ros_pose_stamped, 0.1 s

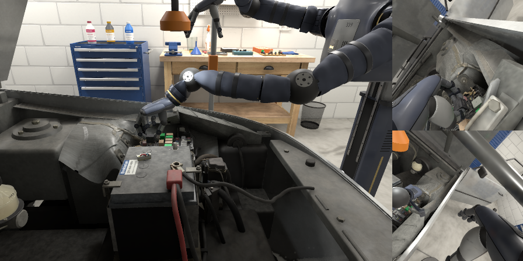R 600 -49 1134, 0 0 -100, 100 0 0, 96, tips 15 -12 123, 21 106 124, 4 106 125, -13 107 122, -28 104 102. L 782 163 835, 14 17 -98, -99 2 -14, 19, tips 14 -30 124, 23 -64 125, 6 -65 125, -10 -43 56, -22 -42 51. Camera 674 879 1173, -5 -91 -41, -100 5 1
right_pose: {position: {x: 0.6002, y: -0.0490, z: 1.1340}, orientation: {x: -0.707, y: -0.707, z: 0.000, w: 0.000}}
right_gripper: {position: 0.0960}
right_thumb: {thumb_x: 0.0149, thumb_y: -0.0120, thumb_z: 0.1231}
right_index: {index_x: 0.0211, index_y: 0.1056, index_z: 0.1242}
right_middle: {middle_x: 0.0039, middle_y: 0.1063, middle_z: 0.1253}
right_ring: {ring_x: -0.0126, ring_y: 0.1067, ring_z: 0.1216}
right_little: {little_x: -0.0282, little_y: 0.1043, little_z: 0.1022}
left_pose: {position: {x: 0.7819, y: 0.1629, z: 0.8353}, orientation: {x: -0.700, y: 0.705, z: 0.012, w: 0.111}}
left_gripper: {position: 0.0190}
left_thumb: {thumb_x: 0.0142, thumb_y: -0.0301, thumb_z: 0.1237}
left_index: {index_x: 0.0229, index_y: -0.0637, index_z: 0.1251}
left_middle: {middle_x: 0.0059, middle_y: -0.0645, middle_z: 0.1247}
left_ring: {ring_x: -0.0099, ring_y: -0.0431, ring_z: 0.0558}
left_little: {little_x: -0.0217, little_y: -0.0416, little_z: 0.0510}

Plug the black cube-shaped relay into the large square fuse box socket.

right_pose: {position: {x: 0.6001, y: -0.0492, z: 1.1341}, orientation: {x: -0.707, y: -0.707, z: 0.000, w: 0.000}}
left_pose: {position: {x: 0.7821, y: 0.1629, z: 0.8331}, orientation: {x: -0.700, y: 0.705, z: 0.011, w: 0.111}}
left_gripper: {position: 0.0039}
left_thumb: {thumb_x: 0.0162, thumb_y: -0.0551, thumb_z: 0.1146}
left_index: {index_x: 0.0213, index_y: -0.0504, index_z: 0.1209}
left_middle: {middle_x: 0.0055, middle_y: -0.0531, middle_z: 0.1204}
left_ring: {ring_x: -0.0100, ring_y: -0.0433, ring_z: 0.0556}
left_little: {little_x: -0.0214, little_y: -0.0415, little_z: 0.0510}
